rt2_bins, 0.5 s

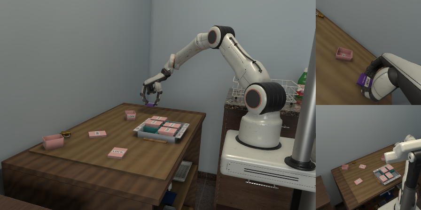R 670 -436 87, 0 0 -100, 100 7 0, 40, tips 21 35 177, 33 95 178, 9 96 178, -14 57 86, -30 57 78. Base. Camera 153 1012 459, 30 -92 -25, -95 -32 4

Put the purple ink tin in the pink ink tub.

0 153 218 133 128 129 104 209 128 128 128 128 128 128 128 128 128 128 129 128 127 129 126 128 128 128
